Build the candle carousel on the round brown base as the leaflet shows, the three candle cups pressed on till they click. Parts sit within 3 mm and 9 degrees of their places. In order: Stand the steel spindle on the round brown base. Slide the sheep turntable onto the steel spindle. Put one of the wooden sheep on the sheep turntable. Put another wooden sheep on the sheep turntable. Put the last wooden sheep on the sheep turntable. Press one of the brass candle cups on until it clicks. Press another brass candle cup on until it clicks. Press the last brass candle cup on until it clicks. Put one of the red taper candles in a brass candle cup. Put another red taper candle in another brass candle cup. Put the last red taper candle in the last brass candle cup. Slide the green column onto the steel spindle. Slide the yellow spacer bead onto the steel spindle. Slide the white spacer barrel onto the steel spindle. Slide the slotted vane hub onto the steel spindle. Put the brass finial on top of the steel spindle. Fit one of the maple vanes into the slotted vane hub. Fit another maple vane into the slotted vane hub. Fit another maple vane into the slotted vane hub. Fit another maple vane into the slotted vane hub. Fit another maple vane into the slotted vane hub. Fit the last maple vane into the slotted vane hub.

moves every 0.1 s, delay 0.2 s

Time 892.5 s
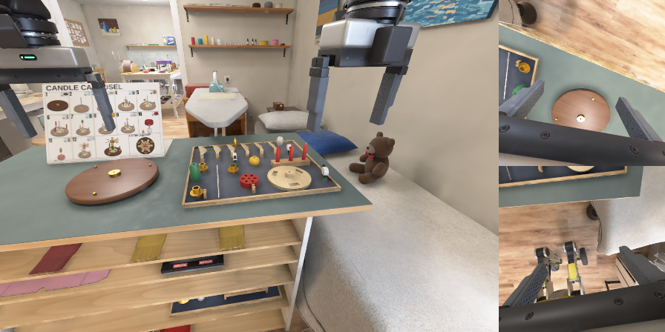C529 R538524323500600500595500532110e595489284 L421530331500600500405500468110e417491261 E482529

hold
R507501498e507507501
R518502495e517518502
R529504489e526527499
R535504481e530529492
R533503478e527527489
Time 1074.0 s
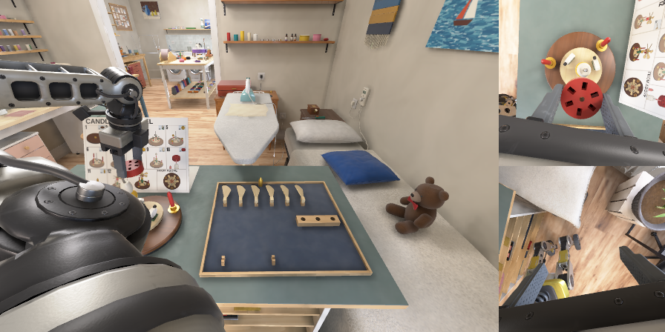C534 R603524208500600500565500424110e593503145 L420576356474597502510500599056e400510292 E550534

L481502503
L477502503
L479502502
L487503501
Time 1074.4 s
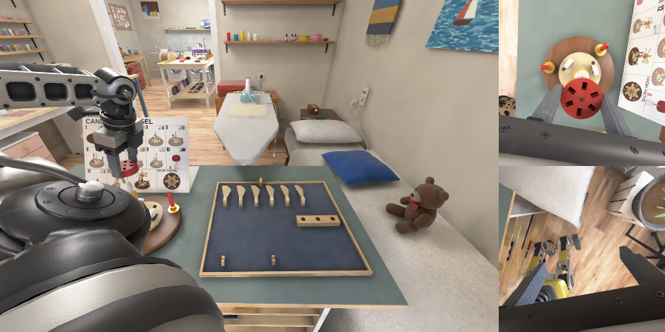C534 R603524208500600500565500424110e593503145 L415577356474597502511500599056e400510291 E550534

L496505501
L499505500
L500506500
Le498505500
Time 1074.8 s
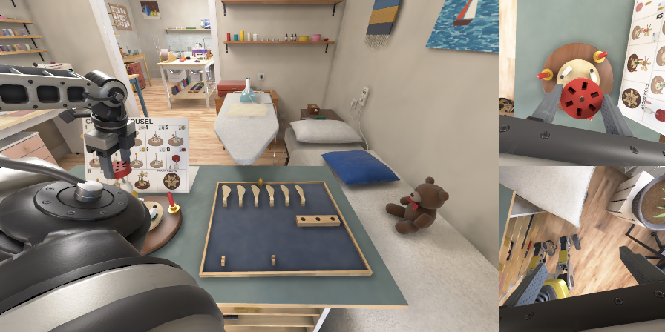C534 R603524208500600500565500424110e593503145 L410578357474597502511500599056e399510289 E550534

hold
hold
hold
hold
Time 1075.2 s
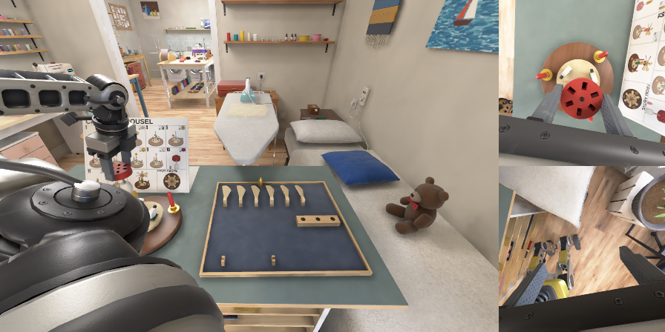C534 R603524208500600500565500424110e593503145 L410579357474597503511500599056e399512289 E550534

L500507500
L500514500
L500517500
L499515500500500500514
L500509500
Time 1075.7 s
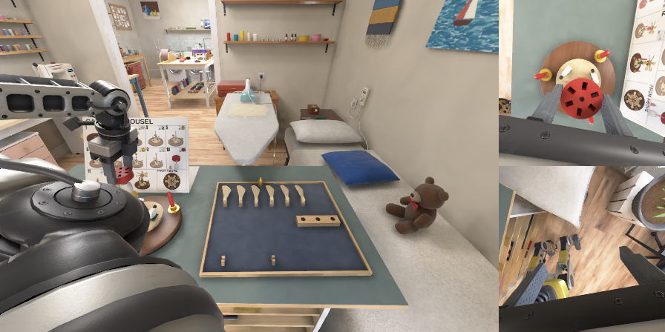C534 R603524208500600500565500424110e593503145 L410584357474597502510500599056e399513290 E550534

L500503499
hold
hold
hold
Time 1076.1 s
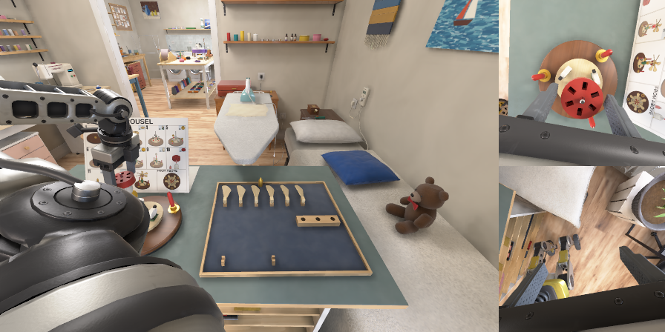C534 R603525208500600500565500424110e593503145 L410587357474597502510500599070e399513291 E550534

L512497499
L525493498
L531492497500501500500
L532493499500502500491
L536499508500507500500
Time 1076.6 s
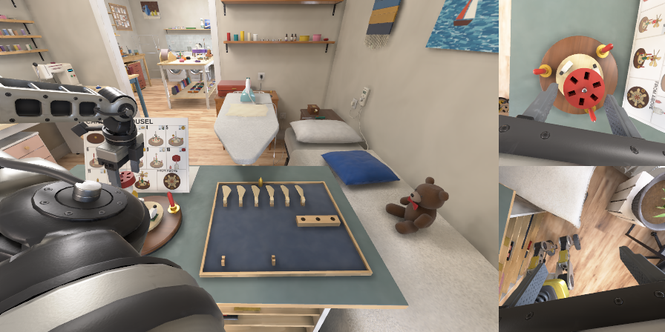C534 R603525208500600500565500424110e593503145 L417585356474597503511500599070e400512293 E550534

L541505519500514500483e509513530
L543509525500518500500e513518536
L544509527500518500493e515519536
L544509527500518500500e518521536
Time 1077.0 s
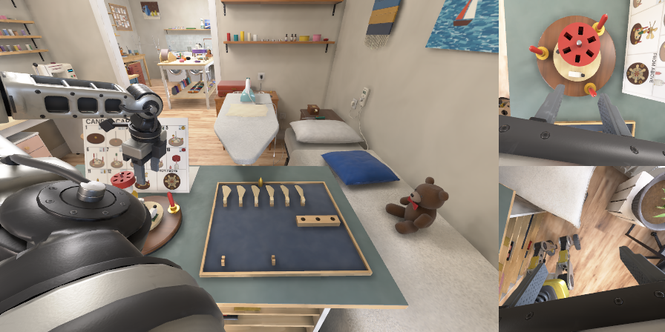C534 R603524208500600500565500424110e593503145 L430584360475597505521500598052e402515301 E550534

L544510527500519500496
L544510527500519500500
L544510527500519500500
L544510527501519499500
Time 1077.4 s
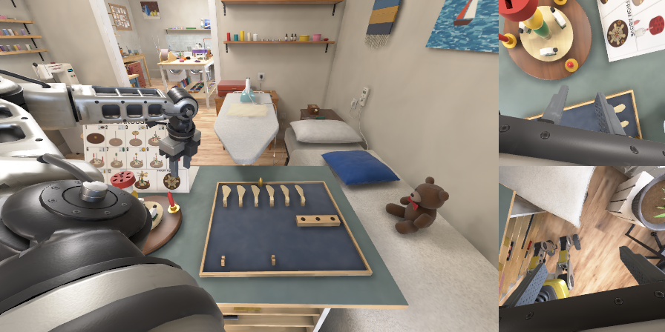C534 R603524208500600500565500424110e593503145 L452589373477597512551501586041e412526320 E550534

L544510527501519499500
L545509527501519500500
L545509527500519500500
L545509527500519500500
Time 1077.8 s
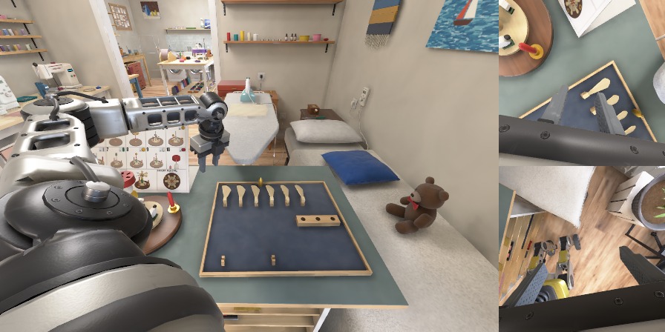C534 R603524208500600500565500424110e593503145 L471593385482597518573500569041e425538332 E550534

L544509527501519500500
L544509527501519500500e541514514
L544510527501518500500
L545510527501518499500
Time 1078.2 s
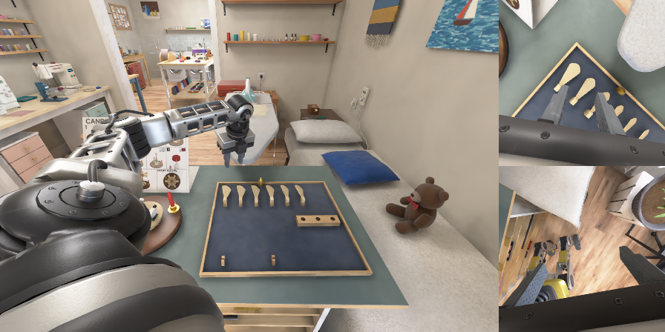C534 R603524208500600500565500424110e593503145 L490597396488597522589501546041e443547340 E550534

L543514525501518499500
L532526519501514500500
L518540512501508500500
L507543506501504500500
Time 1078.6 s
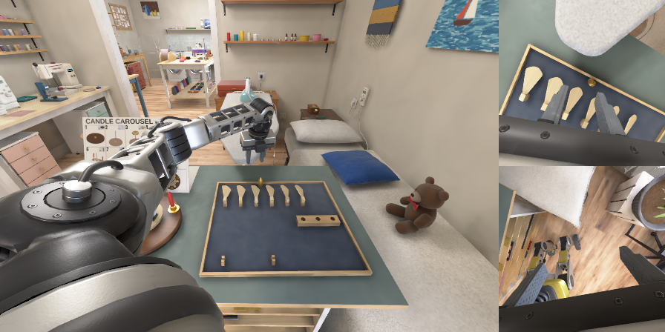C534 R603524208500600500565500424110e593503145 L508603407495597524598500521041e462552343 E550534

L501535503
L499520501
L499507501
hold
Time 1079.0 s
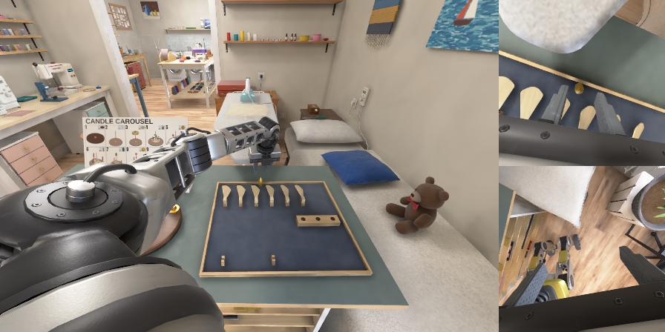C534 R603524208500600500565500424110e593503145 L511619409495597525599501515041e468557341 E550534

hold
L499507501501499499488
L498514501
L498518500500500500500
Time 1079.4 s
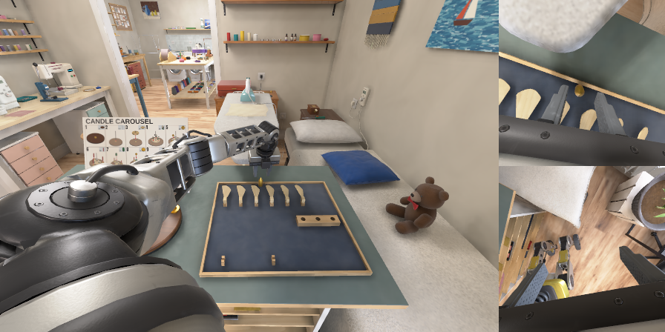C534 R603524208500600500565500424110e593503145 L511620410496597525599500515041e467557341 E550534

L500519500
L501516500
L500511500
hold
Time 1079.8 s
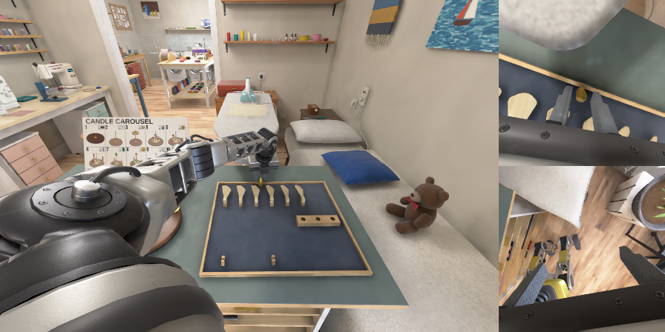C534 R603524208500600500565500424110e593503145 L511628410496597526599500516029e470560340 E550534

L500502500
hold
L500500500500500500471
hold
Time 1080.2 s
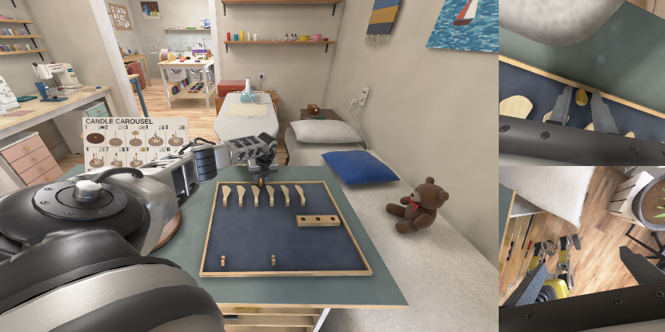C534 R603524208500600500565500424110e593503145 L511630410496597526599500516029e470561340 E550534

hold
hold
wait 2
L496486498500502500500
L491473496500504500500
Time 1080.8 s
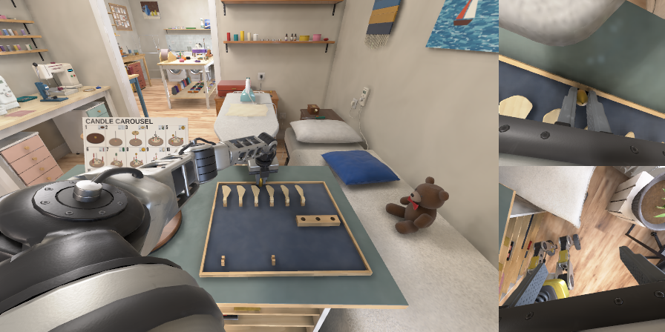C534 R603524208500600500565500424110e593503145 L511630410496597526599500516015e470561340 E550534

L478469490500509500500
L466472484500514500500
L459474480499517500500
L458476479499518500500
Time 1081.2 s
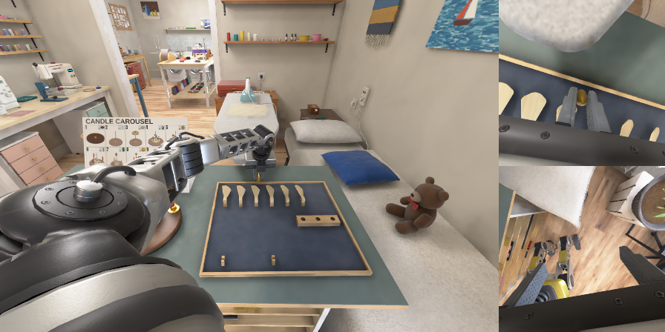C534 R603524208500600500565500424110e593503145 L504620407498596527600500506015e452555340 E550534

L458477479499519500500
L457477479499519500500
L456477479499518500500
L456478478499518500500
